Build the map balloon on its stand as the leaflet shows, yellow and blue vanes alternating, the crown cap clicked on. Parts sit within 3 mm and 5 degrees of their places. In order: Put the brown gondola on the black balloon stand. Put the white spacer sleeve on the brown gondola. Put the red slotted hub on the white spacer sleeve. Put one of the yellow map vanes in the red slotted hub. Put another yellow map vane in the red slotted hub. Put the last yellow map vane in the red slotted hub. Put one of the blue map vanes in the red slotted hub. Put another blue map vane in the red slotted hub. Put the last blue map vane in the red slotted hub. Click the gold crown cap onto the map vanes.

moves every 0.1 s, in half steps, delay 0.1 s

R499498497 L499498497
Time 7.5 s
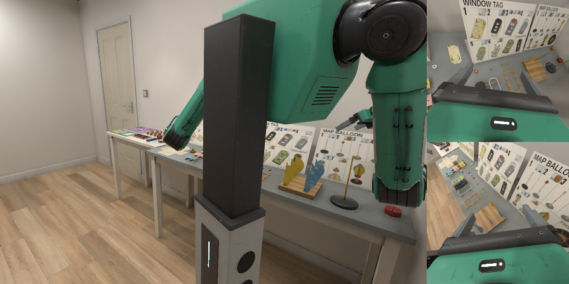C515 R652545481468561573592502538110e628563377 L532553563575561525541485410110e465555468

B499503502
B497511508
B493522516
B490532524
B486542531
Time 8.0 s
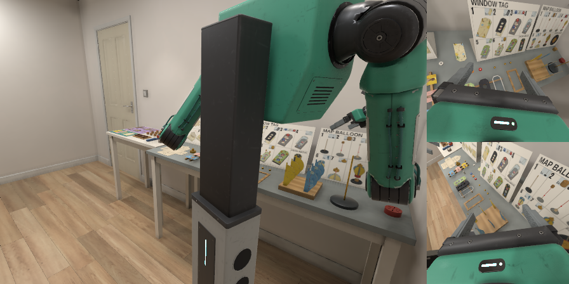C515 R646545488466560572591503541110e625563382 L523552566574562527544486411110e460555469

B483550537
B481557541
B479561545
B478563547
B477564549
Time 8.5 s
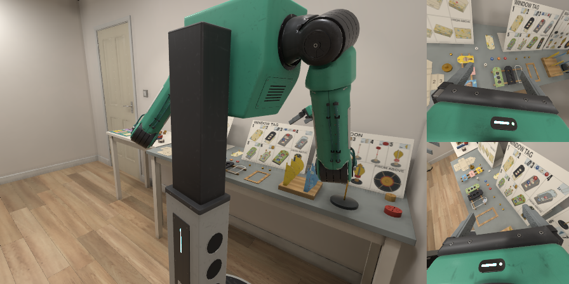C515 R606545520456561566584503554110e603563410 L473553580569561537557485419110e428555473

B478563547
B479562546
B482555541
B484549536
B487540530
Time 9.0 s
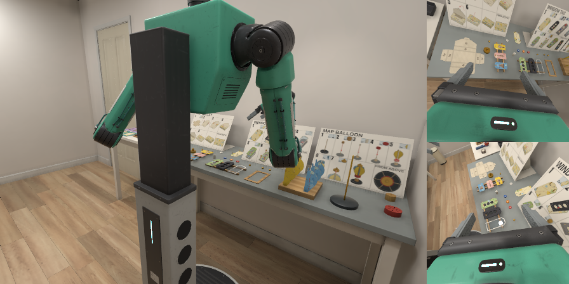C515 R557545548446561558574502567110e572563439 L417553585563561548569485429110e389555473

B490530523
B494520515
hold
hold
hold
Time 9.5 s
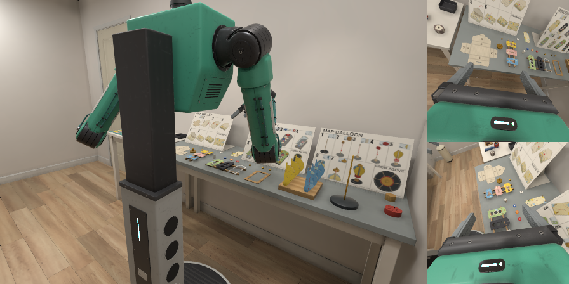C515 R539545556443561555570502571110e558563450 L397553585560561552573485433110e372555470

hold
hold
hold
hold
hold
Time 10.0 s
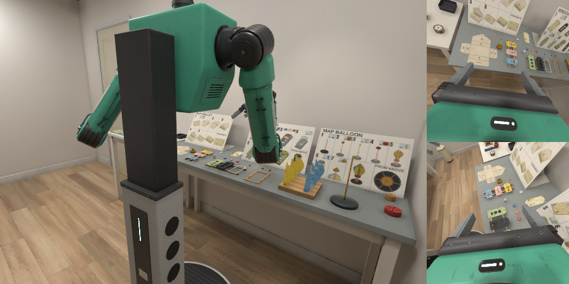C515 R539545556443561555570502571110e558563450 L397553585560561552573485433110e372555471

hold
R529506482500508500496
R560514467500518500491 L499498497
R591520450500526500500
R610526441501532498494
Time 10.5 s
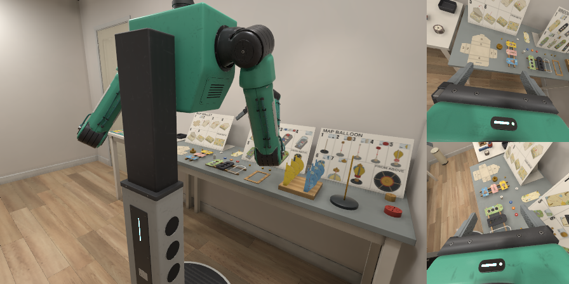C515 R548547552447561559576503565101e559564446 L397553585560561552573485433110e372555471

R618528438501534498500
R617528440500534500494
R618530438498534499500
R618528438498532499494
R618528438500534500500
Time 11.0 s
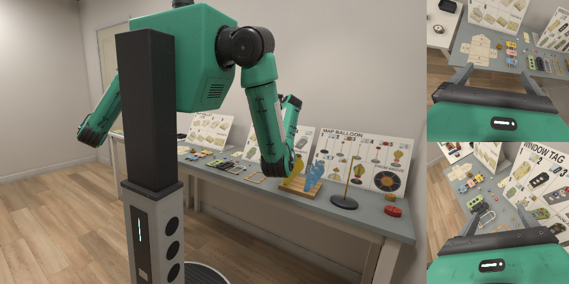C515 R579555537468562572592502539083e562567427 L397553585560561552573485433110e372555471

R619530437501534498494
R619530437499534497500
R619528437498534499494
R619528437498534499500
R619530437500534500494
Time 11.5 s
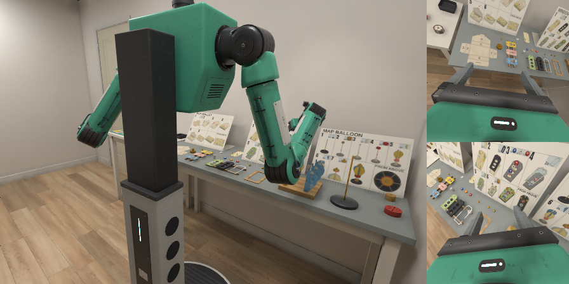C515 R611563520492562578600502509071e562567413 L397553585560561552573485433110e372555471

R617530436500534500500e508496474
R618530434498536499495e510494478
R618528434499536497500e512494486
R617528436499534497500
R618528434498534499500
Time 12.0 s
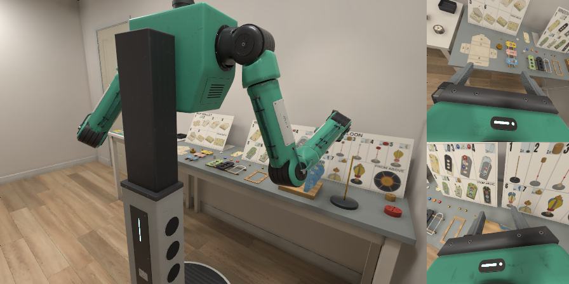C515 R642571504516563576598501478060e565566407 L397553585560561552573485433110e372555471

R617530436498534499500
R616536435500536500500
R613544435500536500500e524492511
R609554438498534499500e525490512
R605562440498534499500e526490519
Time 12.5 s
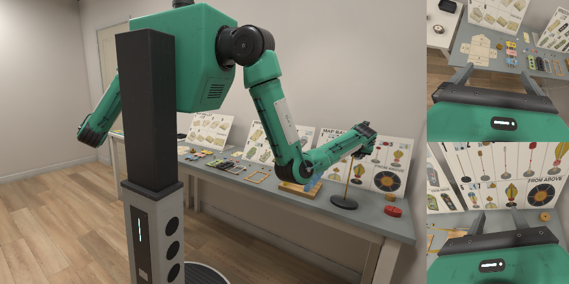C515 R673581487538563567586501450060e570564409 L397553585560561552573485433110e372555471

R597574443498536499500e525490528
R593580445498536499500
R586582450500534500500
R577580454500532500500
R563568462497526501500
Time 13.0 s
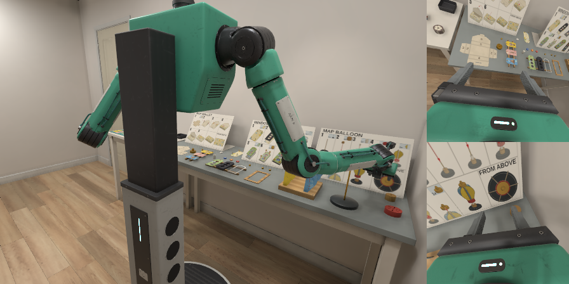C515 R698601473557563553567501426060e578561415 L397553585560561552573485433110e372555471

R549552470497520501500
R531534481498514499500
R518520489500510500500
R507506495
R501500498
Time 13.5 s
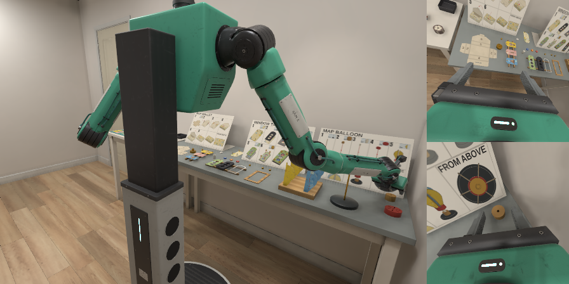C515 R709612467563564543556500417060e585556422 L398553585560561552573485433110e372555471

hold
hold
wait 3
R498496499
hold
hold
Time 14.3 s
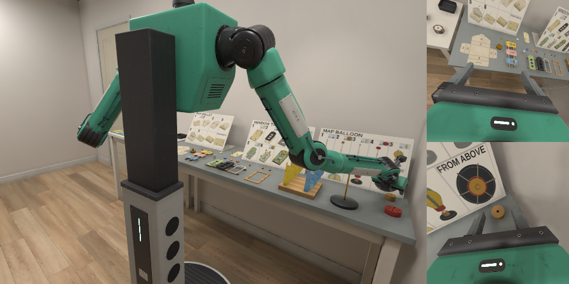C515 R708612467563564543556500417060e586556422 L398553585560561552573485433110e372555471

hold
R500512504
R503526511
R513536517
R521538516
R518534513
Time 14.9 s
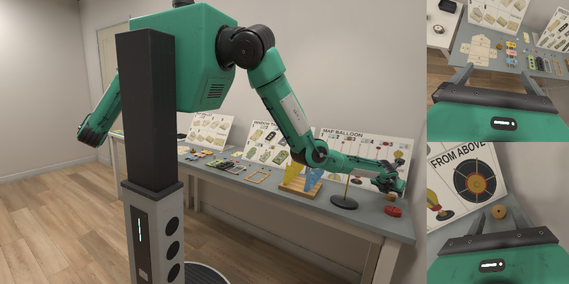C515 R710617469563564543556500417060e589554425 L397553585560561552573485433110e372555471

R509526508
R502512501
R498502499
hold
R498498499500500500460
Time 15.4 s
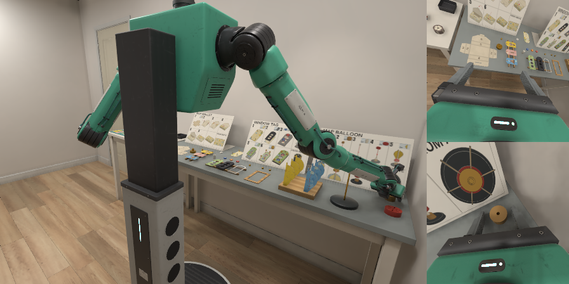C515 R712623471563564543556500417060e595548429 L398553585560561552573485433110e372555471

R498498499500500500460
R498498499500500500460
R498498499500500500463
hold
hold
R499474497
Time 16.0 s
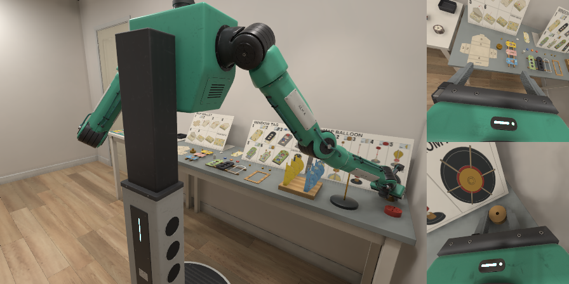C515 R712623471563564543556500417037e596548429 L398553585560561552573485433110e372555471

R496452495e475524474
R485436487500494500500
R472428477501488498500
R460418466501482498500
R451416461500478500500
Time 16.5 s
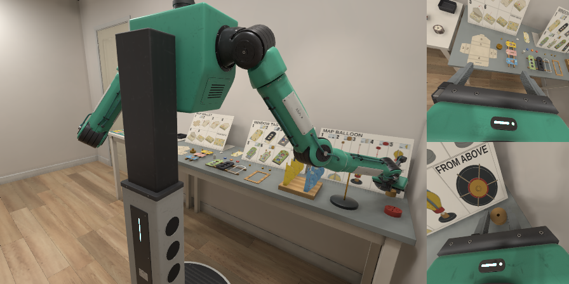C515 R710611468562564545559500419038e588554421 L398553585560561552573485433110e372555471

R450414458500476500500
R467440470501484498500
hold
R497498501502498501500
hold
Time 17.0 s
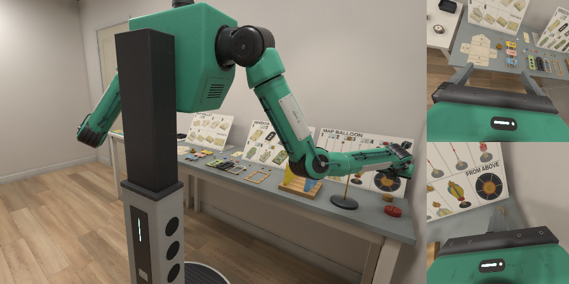C515 R700595461555564553570499429000e581558407 L397553584560561552573485433110e372555471

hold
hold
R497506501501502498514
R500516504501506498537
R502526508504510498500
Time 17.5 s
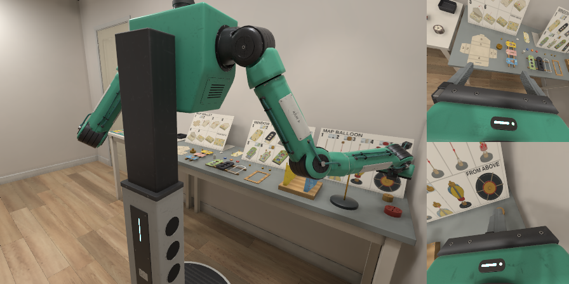C515 R701596461555564554570500428008e581558407 L397553584560561552573485433110e372555471

R502532508505510496529
R502536508503510495500
R502534508503512495503
R501536510503514495500
R501540510505514496500
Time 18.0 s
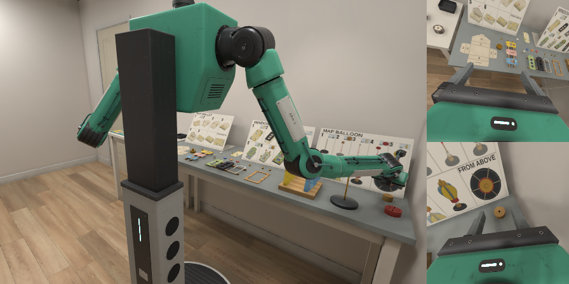C515 R702604463562560550563500422060e578560413 L398553585560561552573485433110e372555471

R502530508502510497500
R500520504502506497500
R500508500501504498500
R499502497
hold
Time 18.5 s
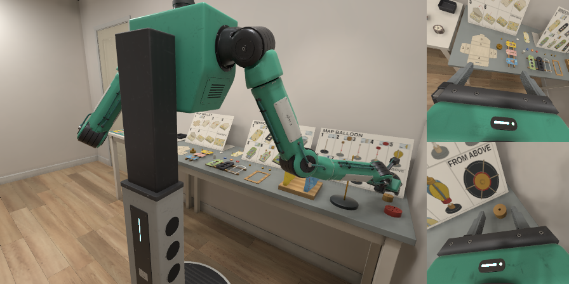C515 R702612465567557546557500418060e577561418 L398553585560561552573485433110e372555471

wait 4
R499498497
hold
hold
hold
R508510502
R518524508
R526536515
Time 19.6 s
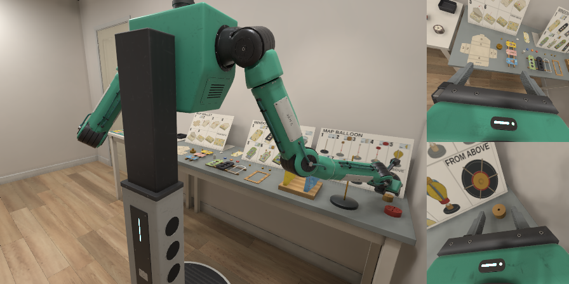C515 R703614466568557546556500417060e578561419 L397553585560561552573485433110e372555471

R526542515
R520536509
R510526506
R503512502
hold
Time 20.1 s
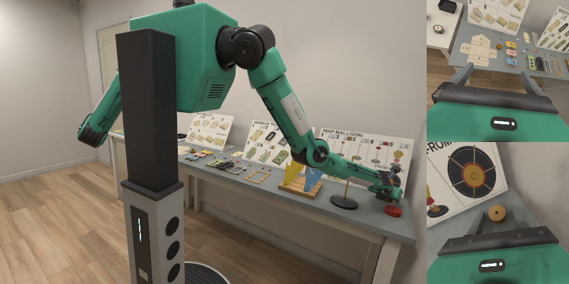C515 R708623469568558546556500417060e588554424 L398553585560561552573485433110e372555471

hold
R498498499500500500460
R498498499500500500460
R498498499500500500460
R498498499500500500490
